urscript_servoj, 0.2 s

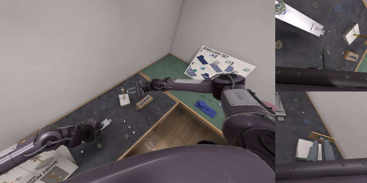R joints 66 44 -104 76 -3 28 -158, 594 -80 1004, 32 84 -45, 82 0 57, 13. L joints 38 68 -75 129 -34 -40 -12, 387 140 991, 43 -28 -86, 64 -58 51, 8. Torso joints 898. Base. Head -15 52. Camera 128 -19 1602, 59 -16 -79, -26 -97 0
servoj([1.1598, 0.7704, -1.8153, 1.3307, -0.0585, 0.4861, -2.7551]) # right
rq_move(224) # right
servoj([0.6612, 1.1785, -1.3100, 2.2509, -0.5982, -0.6935, -0.2046]) # left
rq_move(237) # left
set_torso([0.898])
set_base([0.000, 0.000, 0.0000])
set_head([-0.2612, 0.9085])

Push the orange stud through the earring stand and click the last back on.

servoj([1.1593, 0.7709, -1.8154, 1.3317, -0.0580, 0.4855, -2.7556]) # right
rq_move(255) # right
servoj([0.6792, 1.1939, -1.3005, 2.2320, -0.4960, -0.5290, -0.2086]) # left
rq_move(255) # left
set_base([0.000, 0.000, -0.0003])
